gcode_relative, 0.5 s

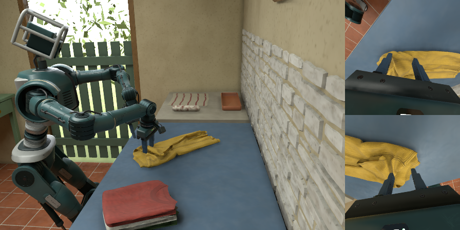R 484 -232 886, -3 22 -97, -59 -79 -16, 46. L 455 -61 887, 18 -8 -98, 93 33 14, 55. Base. Camera 436 -1455 1449, 13 94 -32, 99 -15 -4

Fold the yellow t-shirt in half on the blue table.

T1 G91 G1 X-4.5 Y-35.6 Z-10.0 A0.5 B2.6 C-19.3 S47.8
T2 G91 G1 X-30.6 Y-52.4 Z-11.2 A-3.2 B-0.7 C7.6 S54.7
